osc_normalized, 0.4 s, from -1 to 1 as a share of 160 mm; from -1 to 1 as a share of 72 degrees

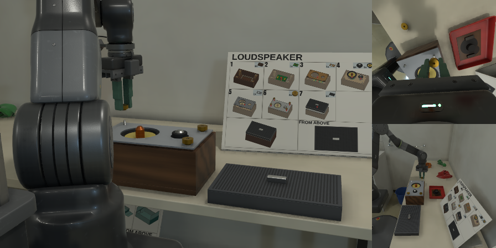R 522 157 161, 0 0 -100, 97 -26 0, 23. Base. Camera -392 -328 381, 91 32 -26, 32 -95 -1

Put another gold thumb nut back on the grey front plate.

[-0.003, -0.007, -0.080, 0.000, 0.000, 0.000, 1.00, 0.000, 0.000, 0.000]
